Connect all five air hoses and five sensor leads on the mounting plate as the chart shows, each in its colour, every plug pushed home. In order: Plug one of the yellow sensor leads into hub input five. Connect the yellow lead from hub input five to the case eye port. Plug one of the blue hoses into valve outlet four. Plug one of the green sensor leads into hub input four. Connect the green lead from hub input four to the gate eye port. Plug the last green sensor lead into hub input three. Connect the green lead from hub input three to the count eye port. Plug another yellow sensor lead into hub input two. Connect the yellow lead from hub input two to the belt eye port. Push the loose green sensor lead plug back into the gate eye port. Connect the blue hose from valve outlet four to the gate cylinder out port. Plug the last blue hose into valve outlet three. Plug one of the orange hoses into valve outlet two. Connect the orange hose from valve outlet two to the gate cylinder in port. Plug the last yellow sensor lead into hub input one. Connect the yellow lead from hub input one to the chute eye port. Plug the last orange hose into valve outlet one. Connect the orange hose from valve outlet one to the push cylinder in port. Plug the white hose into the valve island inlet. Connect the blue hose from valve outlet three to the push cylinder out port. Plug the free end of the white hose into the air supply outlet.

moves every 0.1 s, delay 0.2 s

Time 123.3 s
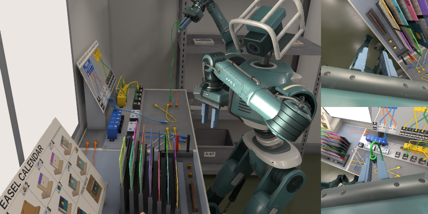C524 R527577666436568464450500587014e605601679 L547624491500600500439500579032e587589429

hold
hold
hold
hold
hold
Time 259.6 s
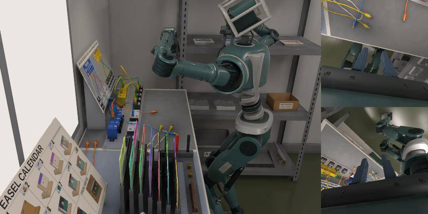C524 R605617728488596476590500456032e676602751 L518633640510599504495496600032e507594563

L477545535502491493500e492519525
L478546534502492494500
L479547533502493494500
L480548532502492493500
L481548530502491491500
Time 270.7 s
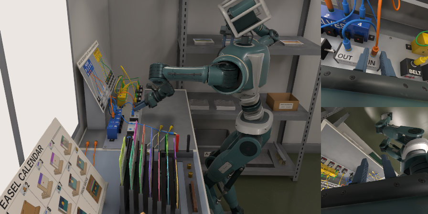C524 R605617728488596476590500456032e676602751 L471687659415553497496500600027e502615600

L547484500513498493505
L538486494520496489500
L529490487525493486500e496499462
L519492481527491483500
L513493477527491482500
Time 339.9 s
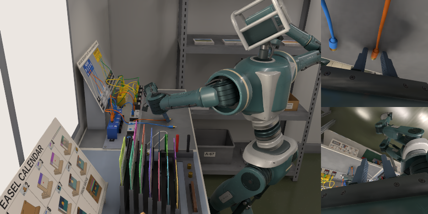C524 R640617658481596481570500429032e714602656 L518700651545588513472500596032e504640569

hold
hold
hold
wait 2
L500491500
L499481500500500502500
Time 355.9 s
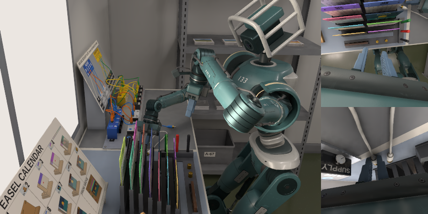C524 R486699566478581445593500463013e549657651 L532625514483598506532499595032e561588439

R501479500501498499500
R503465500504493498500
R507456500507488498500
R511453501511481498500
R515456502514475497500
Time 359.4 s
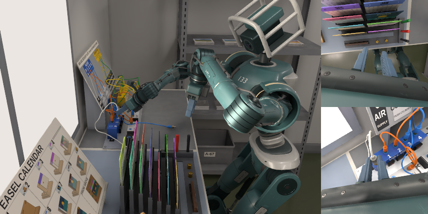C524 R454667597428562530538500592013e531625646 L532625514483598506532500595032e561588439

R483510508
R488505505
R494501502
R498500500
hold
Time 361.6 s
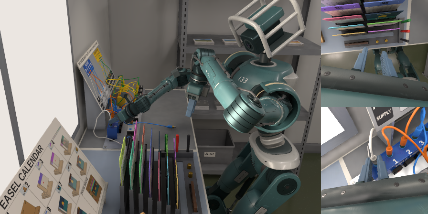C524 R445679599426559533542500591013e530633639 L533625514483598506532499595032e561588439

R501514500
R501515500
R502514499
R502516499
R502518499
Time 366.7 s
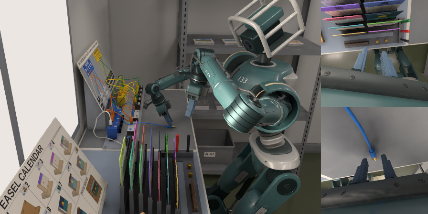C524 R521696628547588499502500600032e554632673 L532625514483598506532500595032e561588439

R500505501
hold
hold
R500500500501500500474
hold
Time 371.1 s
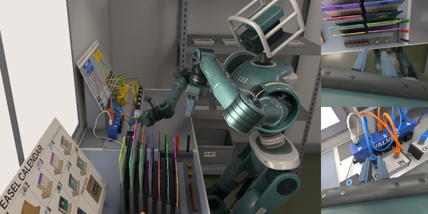C524 R468683603417547530534500594014e540638655 L532625514483598506532499595032e561588439

R500505500
R500505500
R501507500
R501508500
R501509500
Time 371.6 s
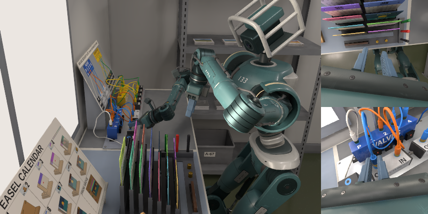C524 R468685603417546530534500594014e540639654 L533625514483598506532499595032e561588439

R501509500
R501511500
R501512500
R502514500
R502512500
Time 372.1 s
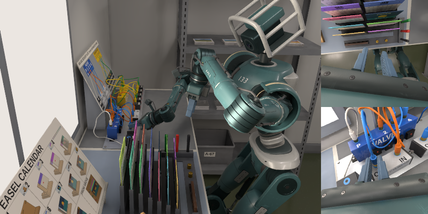C524 R468686603416545531534500594014e540640654 L533625514483598506532500595032e561588439

R502514500
R502517500
R502519500
R502520500499499496500
hold
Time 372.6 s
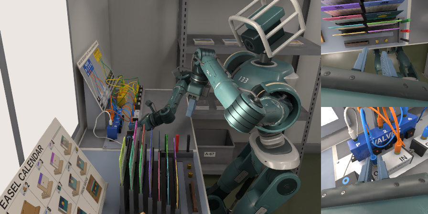C524 R468687603415543531534501594014e540641653 L533624514483598506532500595032e561588439

R498502500500500499500
hold
hold
hold
hold
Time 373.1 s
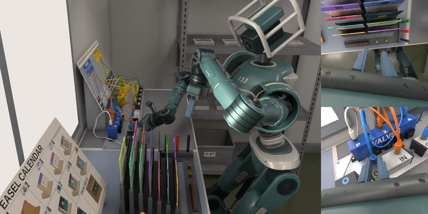C524 R468687603415543531535500594014e540641653 L532625514483598506532499595032e561589439

hold
R499501500
hold
hold
hold
R500500500
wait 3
R500500500500500500513
R499501500
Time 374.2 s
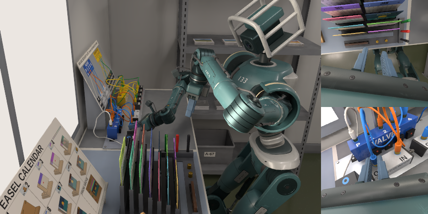C524 R468687603415543531534500594014e540641653 L532625514483598506532499595032e561588439

hold
R499501500
hold
hold
R500499500
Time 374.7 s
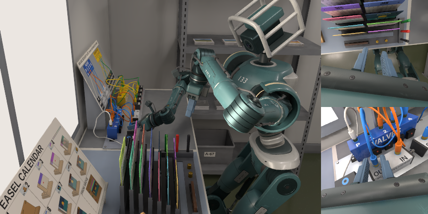C524 R468688603415543531535500594027e540641653 L532625514483598506532499595032e561588439

R504496499
R510491497
R518482493499500499500
R526474490498500497500
R523474492494501489500
R513479495488502480505
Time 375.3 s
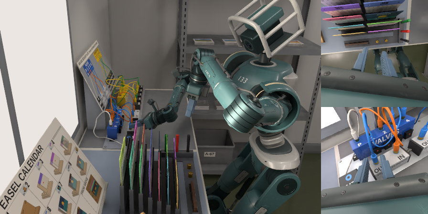C524 R472683602415544530534501594027e540640654 L532625514483598506532499595032e561588439

R501483498485502474500
R492488499484502472500
R488494491484502472500
R490501479485502472500
R493508467486502472500
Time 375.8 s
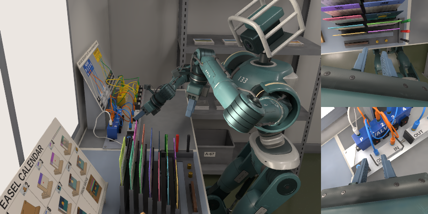C524 R477673599439576520538506592032e539632658 L533625514483598506532499595032e561588439

R497514460486503473500
R500516460487503473500
R502516464488503472500
R503514471489503473500
R505513478490503475500
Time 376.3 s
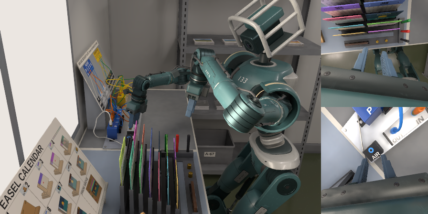C524 R474677582487599499547507588032e530632639 L532625514483598506532500595032e561588439

R505512483493502482500
R503511486497501491500
R501508491499501497500
hold
hold
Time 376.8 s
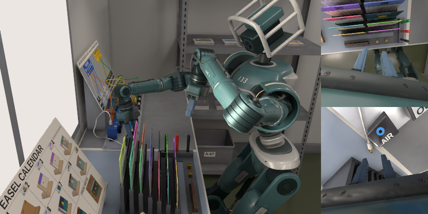C524 R476683570525596484552501585032e526633619 L532625514483598506532500595032e561588439

hold
hold
R499502500502501502490
R499505499503502504500
R498510498504503505500
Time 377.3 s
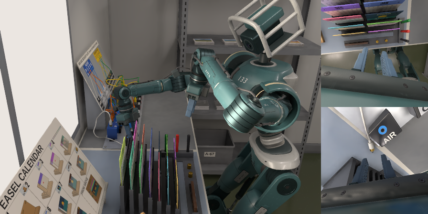C524 R476684569525596484553501585032e526633619 L532625514483598506532499595032e561588439

R498515497505503506500
R498519497505503507500
R498520499504503506500
R498520500503502504500
R499518500502501503500
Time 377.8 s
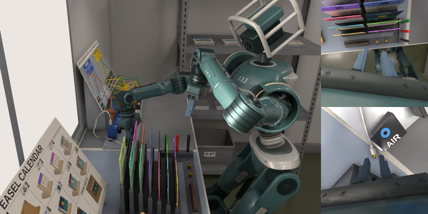C524 R475691568514599491557500583022e527636619 L532625514483598506532499595032e561588439

R500513500
R500509500500500500500
R499504498499500498500
R498501497497500497500
R496500495496500495500
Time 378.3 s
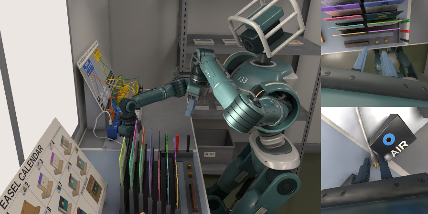C524 R475699568510599493558500581022e528640618 L532625514483598506532499595032e561588439

R496500495495500494500
R497501494495500494500
R498501496496500494500
R498503496497500496500
R499505497497500498500
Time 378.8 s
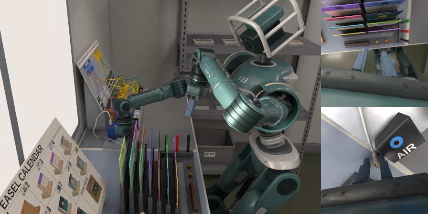C524 R473699566520597487559499581022e527638611 L533625514483598506532500595032e561588439

R499506497
R499507497499500501484
hold
hold
hold
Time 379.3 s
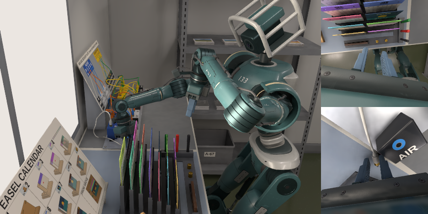C524 R473699566524596484559498581020e527636606 L533624514483598506532500595032e561588439

hold
hold
R500504498499500500510
R499502497500500500507
R499502497
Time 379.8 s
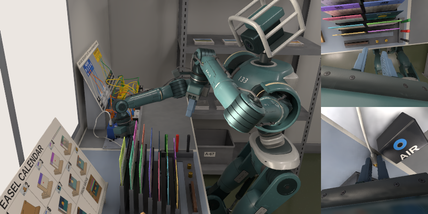C524 R473699566524596484559499581014e526636606 L533625514483598506532500595032e561588439

R498500497
R498501498
R498502498
R499503499
hold
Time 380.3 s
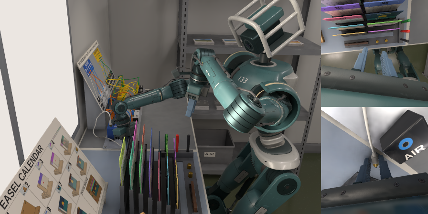C524 R472700564524596484559499581021e527635603 L533625514483598506532499595032e561588439

hold
R500502500500500500486
hold
hold
hold
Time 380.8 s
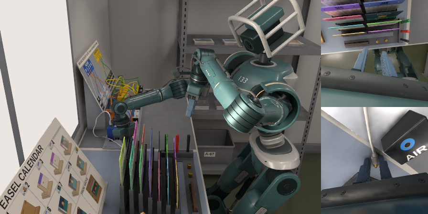C524 R472700564523596484559499581018e527635602 L533625514483598506532500595032e561588439

hold
hold
R499493500
R499482502500499500500
R499465507501497502500
R499453512502495504500e494486533
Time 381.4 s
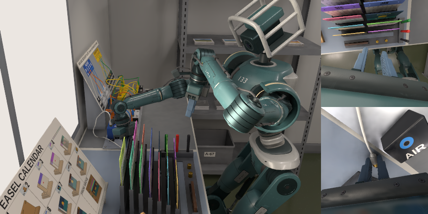C524 R471698564523596484558499581014e527635603 L532625514483598506532499595032e561588439

R500448521504491507500e495482538
R501449527506487510500e498481540
R502461526509486517500
R504474523511486523500
R505485518511487527500
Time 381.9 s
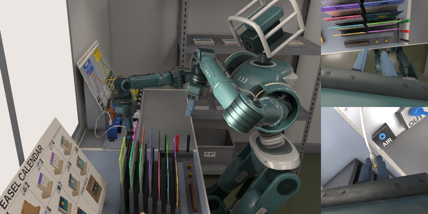C524 R471673574511599494545500590014e524627621 L532625514483598506532499595032e561588439

R505493513511488530500
R506499508510488532500
R506502505509489533500
R505504504508490534500
R504505503506491534500
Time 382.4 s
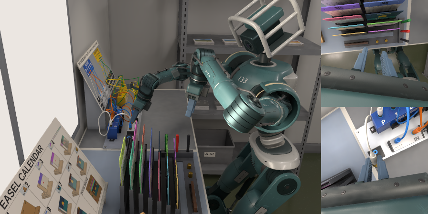C524 R474668582456589510522500598014e530626643 L532625514483598506532499595032e561588439

R503506503505491533500
R502507502504491533500
R500514501503492530500
R498523501501493525500
R489525501501495515500
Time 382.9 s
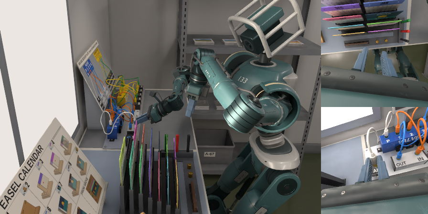C524 R476672584411546505505500600014e537634654 L532625514483598506532499595032e561588439

R480521500501498506500
R479512499
R484505500
R491501501
hold
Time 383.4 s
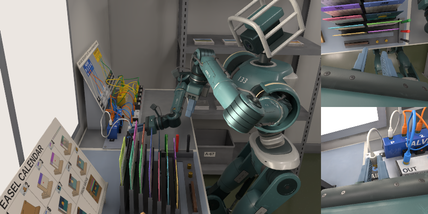C524 R469683584404529500500499600014e540642652 L532625514483598506532499595032e561588439

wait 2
R500501499
R500503497500500499500
R500504496
R501503496499500498500
R501504498
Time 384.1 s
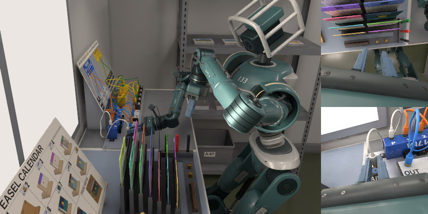C524 R467683583404529500500499600014e540643651 L532625514483598506532500595032e561588439

R500505499
R500505500
R500505500
R500506500
R499507500
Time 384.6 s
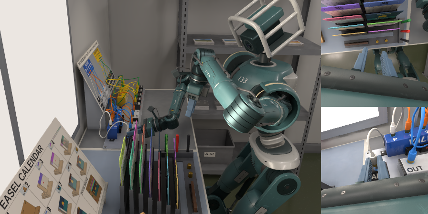C524 R467685582405531500500500600014e540644650 L532625514483598506532499595032e561588439

R499508500
R500508500
R500510500
R500511500
R500513500
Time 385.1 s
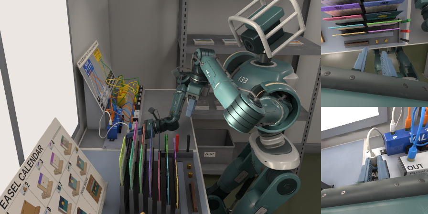C524 R468687582405530500500500600014e540645650 L533625514483598506532500595032e561588439

R500514500
R500513500
R500515500
R500518500
R500520500501499496500
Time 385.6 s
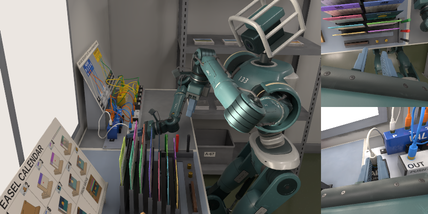C524 R468688582404528500500500600014e540646649 L533624514483598506532500595032e561588439

hold
R498502500500500499500
hold
hold
hold
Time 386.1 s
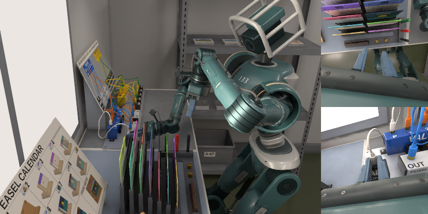C524 R468688582404526500500500600014e540646649 L533625514483598506532500595032e561589439

hold
hold
R499501500
hold
hold
hold
R500500500
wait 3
R500500500500500500513
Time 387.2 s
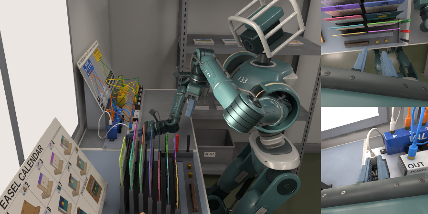C524 R468688582404527500500500600014e540646649 L532625514483598506532499595032e561588439

R499501500
hold
R499501500
hold
hold
hold
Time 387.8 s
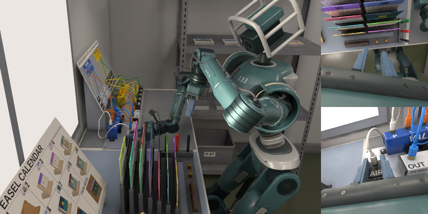C524 R467688582404527500500500600027e540646649 L532625514483598506532499595032e561588439

R505496500
R512491500
R521482502
R529472504
R528461510
R523453518500500501533
